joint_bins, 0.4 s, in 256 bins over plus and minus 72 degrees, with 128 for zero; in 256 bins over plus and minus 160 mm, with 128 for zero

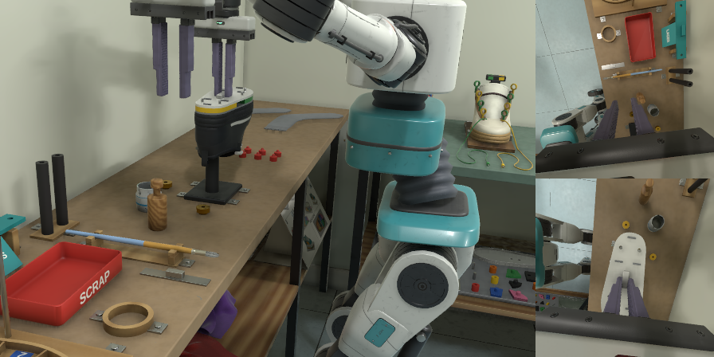R joints 108 9 -91 85 -72 94 -13, 431 15 232, 0 0 -100, 100 0 0, 13. L joints 130 67 -105 103 111 -108 -53, 396 363 296, 0 0 -100, 100 0 0, 30. Torso joints 344. Base. Camera -19 1282 485, 24 -91 -32, -96 -27 4

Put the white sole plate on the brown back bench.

131 128 130 125 130 132 126 1 128 128 128 128 128 128 128 60 128 128 128 128
